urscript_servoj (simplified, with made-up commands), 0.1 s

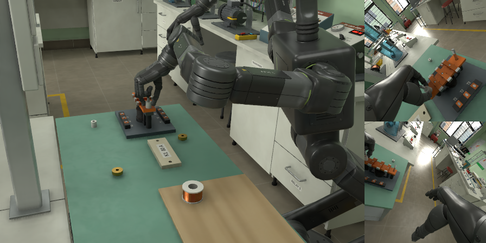R joints 13 124 23 126 105 -62 49, 414 -287 219, 0 0 -100, 100 0 0, 96, tips 15 -12 123, 21 106 124, 4 106 125, -13 107 122, -28 104 102. L joints 111 23 -88 105 64 -89 84, 531 26 104, 0 0 -100, -100 -5 0, 5, tips 15 -32 125, 16 -61 126, 6 -44 74, -10 -40 66, -22 -39 59. Torso joints 171. Base. Camera 436 1139 556, -1 -91 -42, -100 0 2
right: servoj([0.2244, 2.1654, 0.4043, 2.1932, 1.8326, -1.0765, 0.8509])
right: rq_move(0)
right: set_thumb([0.015, -0.012, 0.123])
right: set_index([0.021, 0.106, 0.124])
right: set_middle([0.004, 0.106, 0.125])
right: set_ring([-0.013, 0.107, 0.122])
right: set_little([-0.028, 0.104, 0.102])
left: servoj([1.9409, 0.4064, -1.5385, 1.8354, 1.1215, -1.5600, 1.4703])
left: rq_move(240)
left: set_thumb([0.015, -0.032, 0.125])
left: set_index([0.016, -0.061, 0.126])
left: set_middle([0.006, -0.044, 0.074])
left: set_ring([-0.010, -0.040, 0.066])
left: set_little([-0.022, -0.039, 0.059])
set_torso([0.171])
set_base([0.000, 0.000, 0.0000])

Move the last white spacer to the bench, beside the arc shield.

left: servoj([1.9413, 0.4053, -1.5389, 1.8356, 1.1216, -1.5609, 1.4708])
left: rq_move(255)
left: set_thumb([0.015, -0.040, 0.122])
left: set_index([0.017, -0.050, 0.123])
left: set_middle([0.006, -0.044, 0.072])
left: set_ring([-0.010, -0.040, 0.064])
left: set_little([-0.021, -0.039, 0.057])
set_base([0.000, 0.000, -0.0003])
